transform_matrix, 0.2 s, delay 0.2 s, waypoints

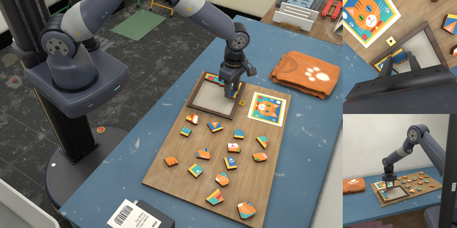R 500 358 58, 10 0 -99, -1 -100 0, 42. Base. Camera 844 -360 798, -44 49 -75, 75 67 0
matrix: 0.994 -0.008 0.105 0.500 -0.008 -1.000 0.001 0.358 0.105 -0.002 -0.994 0.058; gripper: 0.042
base: 0.000 0.000 0.000

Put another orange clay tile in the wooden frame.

matrix: 0.995 -0.002 0.104 0.500 -0.002 -1.000 0.002 0.358 0.104 -0.003 -0.995 0.052; gripper: 0.038
